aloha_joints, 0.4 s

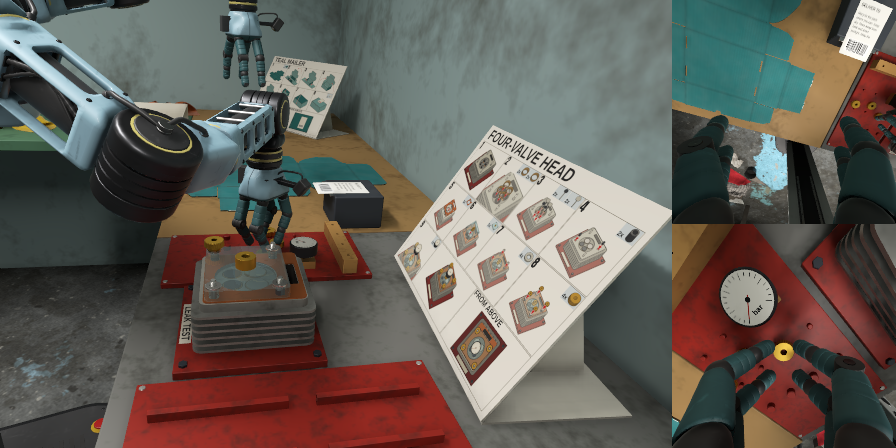R joints 43 47 -57 107 -120 95 20, 439 -201 854, 0 0 -100, -86 -50 0, 18, tips 19 -17 131, 19 17 131, -19 17 131, -19 -17 131. L joints 104 32 -90 84 -79 99 -37, 517 135 1090, 0 0 -100, 0 -100 0, 112, tips 19 66 131, 19 -66 131, -19 -66 131, -19 66 131. Torso joints 714. Base. Camera 155 -934 1213, 47 80 -38, 87 -48 7
[1.810, 0.556, -1.568, 1.461, -1.383, 1.720, -0.651, 1.00, 0.019, 0.066, 0.131, 0.019, -0.066, 0.131, -0.019, -0.066, 0.131, -0.019, 0.066, 0.131, 0.755, 0.813, -0.992, 1.874, -2.097, 1.653, 0.350, 0.16, 0.019, -0.017, 0.131, 0.019, 0.017, 0.131, -0.019, 0.017, 0.131, -0.019, -0.017, 0.131, 0.714, 0.000, 0.000, 0.000]

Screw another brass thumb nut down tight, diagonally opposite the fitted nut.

[1.810, 0.555, -1.568, 1.460, -1.383, 1.720, -0.651, 1.00, 0.019, 0.066, 0.131, 0.019, -0.066, 0.131, -0.019, -0.066, 0.131, -0.019, 0.066, 0.131, 0.750, 0.810, -0.997, 1.859, -2.104, 1.640, 0.342, 0.16, 0.019, -0.017, 0.131, 0.019, 0.017, 0.131, -0.019, 0.017, 0.131, -0.019, -0.017, 0.131, 0.714, 0.000, 0.000, 0.000]
